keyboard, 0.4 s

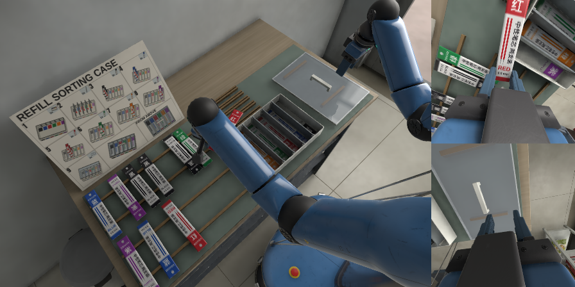R 419 721 689, -7 99 8, 76 0 65, 44. L -37 747 405, 8 99 14, 87 0 -50, 33. Base. Camera 830, -4 87 48, 100 5 0

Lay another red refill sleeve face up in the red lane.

L> d55 f1 w46 e38 j1 x33
